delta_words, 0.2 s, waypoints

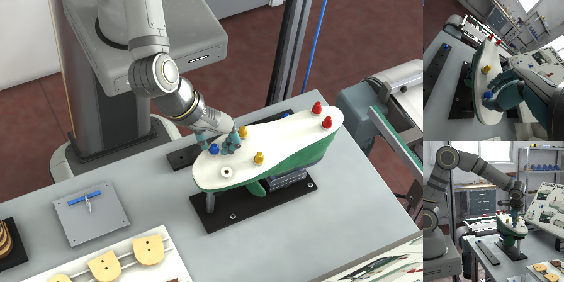R 57 1030 728, 0 100 0, 100 0 -9, 22, tips 13 22 104, 20 57 105, 5 57 106. Base. Camera 1223, 4 81 58, 100 -5 0

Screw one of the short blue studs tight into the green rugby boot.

R left 1 ccw 30 open 1t500499500i500500500m500500500
